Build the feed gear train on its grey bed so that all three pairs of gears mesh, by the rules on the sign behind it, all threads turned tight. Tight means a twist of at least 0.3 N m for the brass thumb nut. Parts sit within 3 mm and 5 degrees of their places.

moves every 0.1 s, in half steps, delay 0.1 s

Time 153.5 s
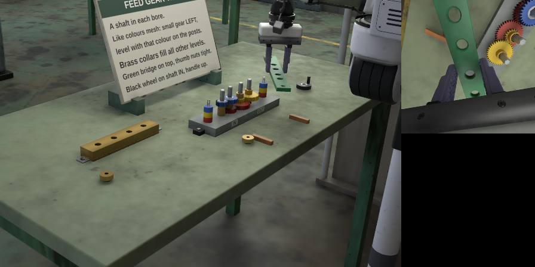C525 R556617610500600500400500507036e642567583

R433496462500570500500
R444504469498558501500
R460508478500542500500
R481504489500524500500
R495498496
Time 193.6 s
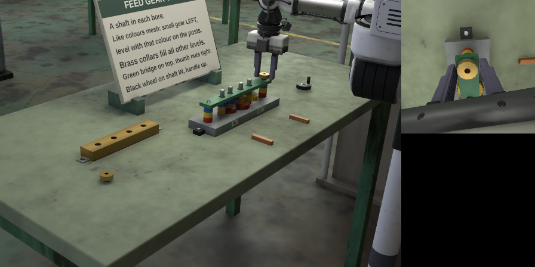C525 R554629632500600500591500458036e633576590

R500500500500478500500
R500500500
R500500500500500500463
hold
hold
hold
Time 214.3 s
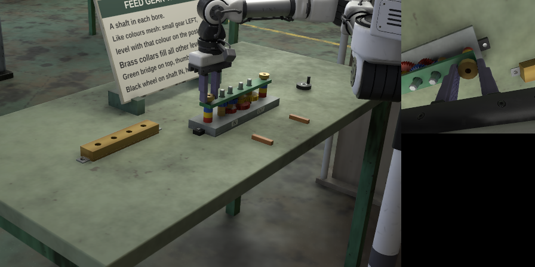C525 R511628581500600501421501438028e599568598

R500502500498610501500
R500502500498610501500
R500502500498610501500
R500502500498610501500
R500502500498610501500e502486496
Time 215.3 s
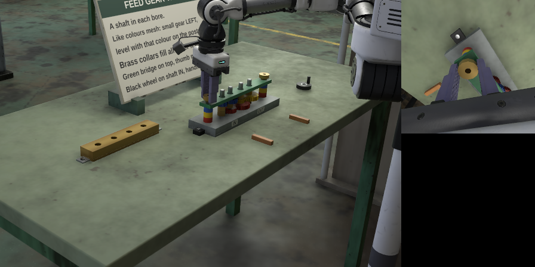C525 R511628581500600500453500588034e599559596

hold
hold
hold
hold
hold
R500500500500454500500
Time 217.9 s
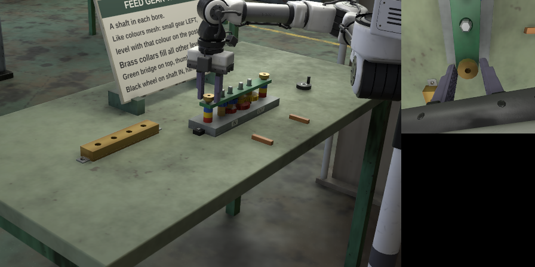C525 R511628581500600500593500464036e599577599

R500500500498390501500
R500500500498390501500
R501500502501390502500
R500500500501390502500
R500500500500390500500
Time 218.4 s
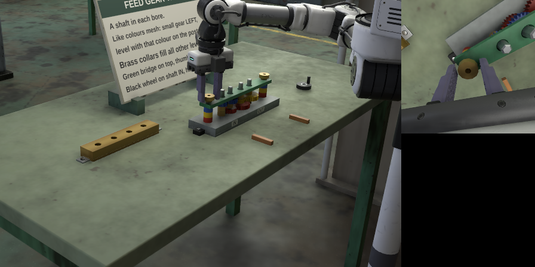C525 R511628581500600500579500562036e599580599

R500500500500390500500e496516500
R500500500500398500463
R500500500500438500500
R500500500500488500500
R500502500500546500500
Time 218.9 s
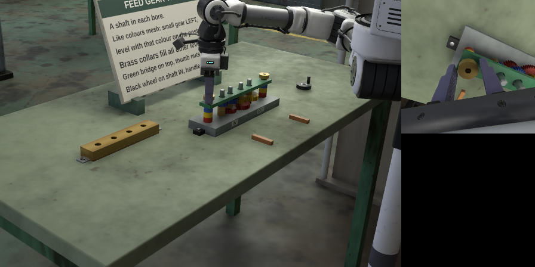C525 R511628581500600500502500600036e598582599

R500502500500588500500
R500502500500606500500
R500502500500610500500
R500502500499610498500
R500502500499610498500
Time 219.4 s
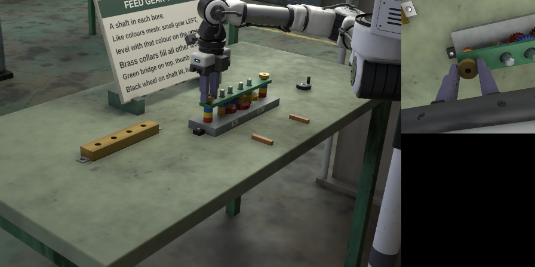C525 R511628581500600500569500572028e599580599

R500502500499610498500e497496499
R500502500499610498500
R500502500499610498500
R500502500499610498500
R500502500499608498500
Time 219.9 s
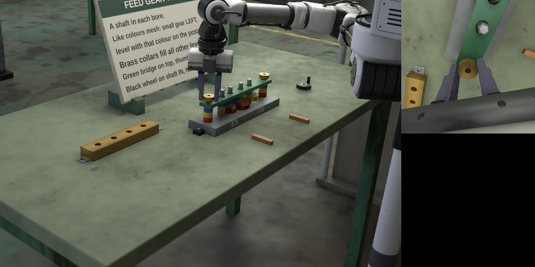C525 R511628581499600500598501478028e599578599

R500502500499608498500e497494499
R500502500499610498500
R500502500497610499500
R500502500497610499500
R500502500497610499500
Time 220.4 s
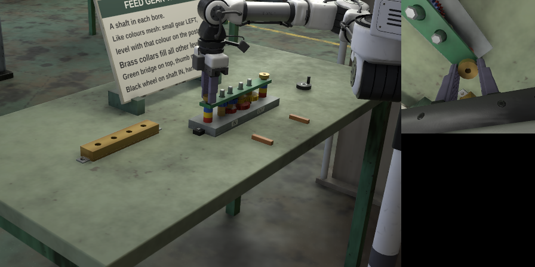C525 R511628581499600501532501405028e600575598

R500502500497610499500
R502502499497610499500e502494499
R502502499497610499500
R502502499497608499500
R500502500497608499500
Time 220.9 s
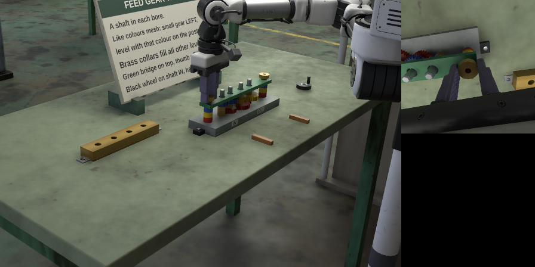C525 R511628582500600501435501424028e599571598

R500502500497610499500
R500502500498610501500e503488498
R500502500498610501500
R500502500498610501500
R499502498498610501500
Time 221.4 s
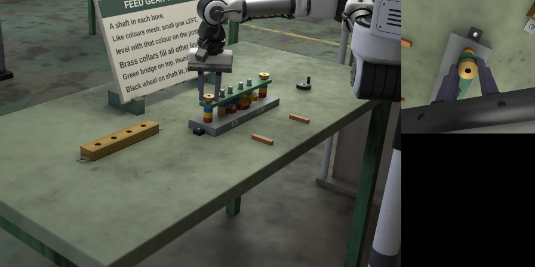C525 R511628582500600500401500516028e599566597

R499502498498608501500e502486496
R500502500500602500510
R500502500500566500508
R500502500498528501500
hold
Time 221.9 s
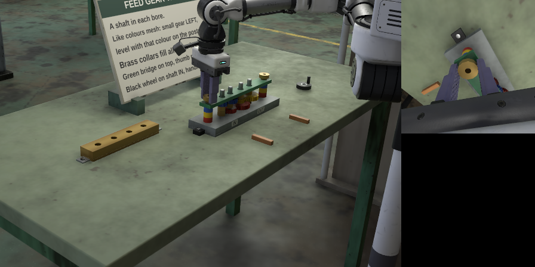C525 R511628581500600500451500587030e599560596

hold
hold
hold
hold
R500500500500454500500
R500500500500408500500
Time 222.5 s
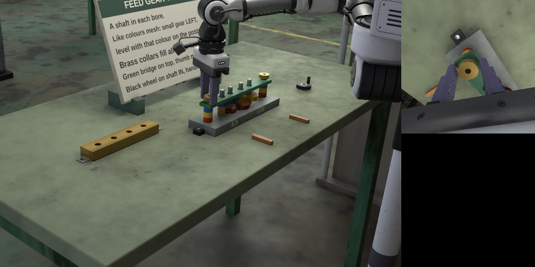C525 R511629581500600500450500587036e600561596

R499500498500390500500
R500500500501390502500
R500500500501390502500
R500500500500390500500e502526506
R500500500500388500500
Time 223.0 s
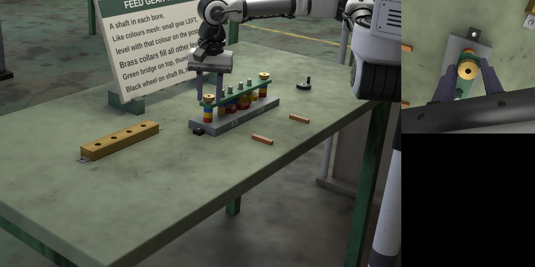C525 R511628581500600500400500503036e600566597

R500502500498388501500
R500500500501390502500
R500500500501390502500
R500500500500390500500
R500500500500390500500
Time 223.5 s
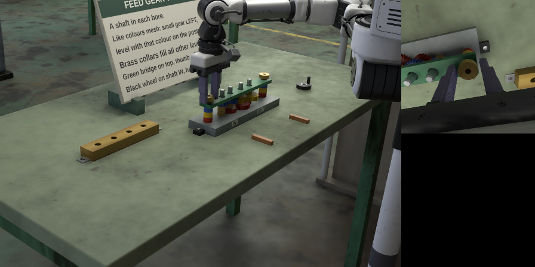C525 R511629581500600500447500415036e600571598

R500500500498388501500
R500500500498388501500
R500500500501390502500
R500500500501390502500
R500500500500390500500e497520502
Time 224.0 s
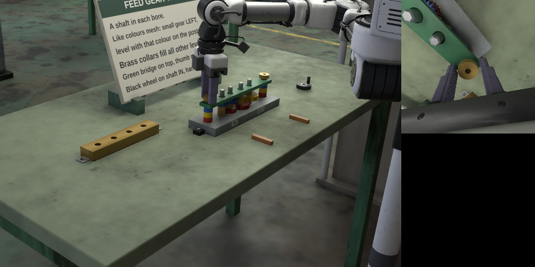C525 R511629581500600500547500412036e599575598

R500500500500390500500
R500500500500388500500
R500500500500388500500
R500500500498390501500
R500500500498390501500
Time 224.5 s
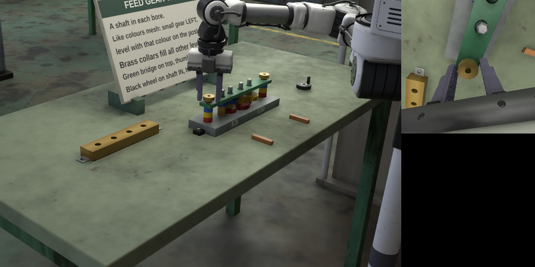C525 R511628581500600500600500496036e599578599

R500500500500390500500
R500500500501390502500
R500500500501388502500
R500500500500388500500
R500500500500390500500
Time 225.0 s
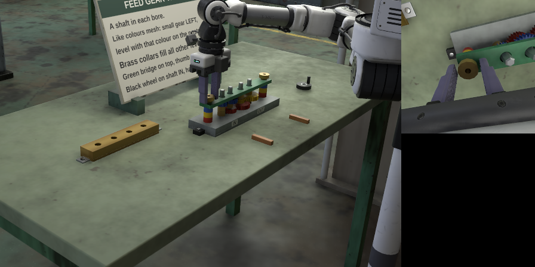C525 R511629581500600500554500584036e599580599

R500500500500398500463e498516501
R500500500500438500500
R500502500500490500500
R500500500500546500500
R500500500500588500500
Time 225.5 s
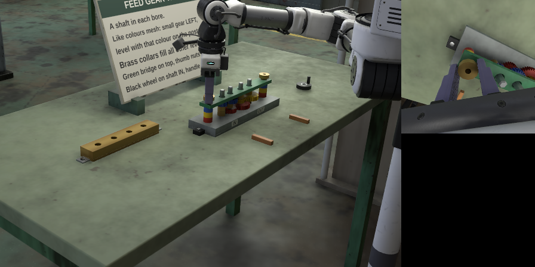C525 R511629581500600500506500600029e598583599

R500500500500606500500
R500500500500610500500
R500500500499610498500
R500500500499610498500
R500500500499610498500
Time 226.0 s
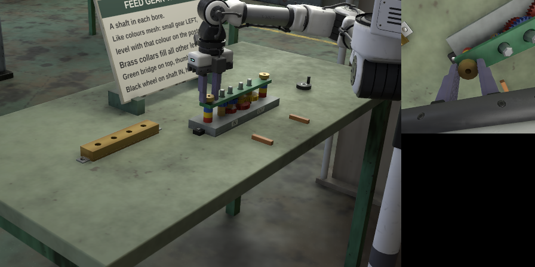C525 R511629581500600500587500550028e599580599

R500500500499610498500e497496499
R500500500499610498500
R500500500499610498500
R500500500499610498500
R500500500499610498500
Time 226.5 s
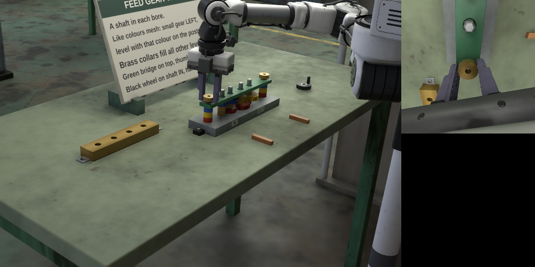C525 R511629581499600501587501451028e599578599

R500500500497610499500
R500500500497610499500e497494499
R500500500497610499500
R500500500497610499500
R500500500497610499500
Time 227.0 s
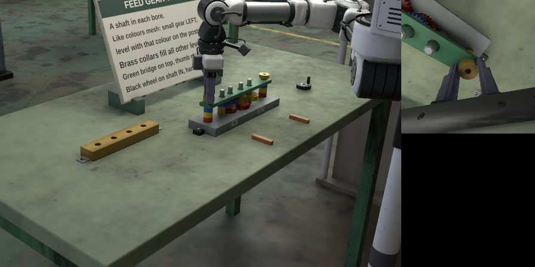C525 R511629581500600501503501400028e599574598

R500500500497612499500
R500500500497612499500e502494499
R500500500497610499500
R500500500497610499500
R500500500498610501500
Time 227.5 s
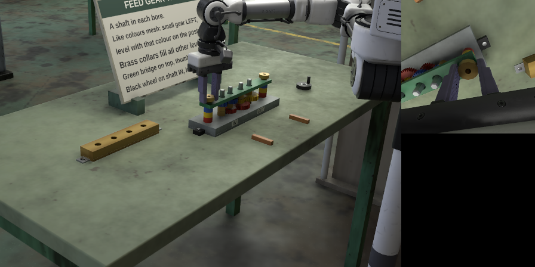C525 R511629581500600501415501447028e599571598

R500502500498610501500
R500502500498610501500
R500502500498610501500e503490498
R500502500498610501500
R500502500498610501500
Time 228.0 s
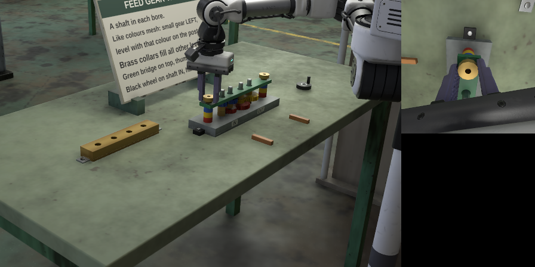C525 R511629581500600500411500546028e599565597

R500502500498602501510
R500502500500566500508
R500502500500528500500
R500502500498508501500
hold
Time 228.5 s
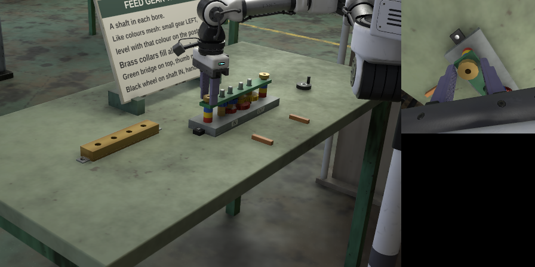C525 R511629582500600500454500589038e599561596

hold
hold
hold
R500498500500456500500
R500498500500412500500
R500500500501396502500e502528506
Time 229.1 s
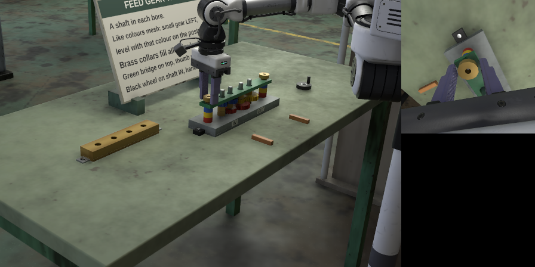C525 R511629581500600499436500577036e600562596

R500502500501394502500
R500500500500394500500
R500500500500394500500
R500500500501394502500
R500500500501394502500
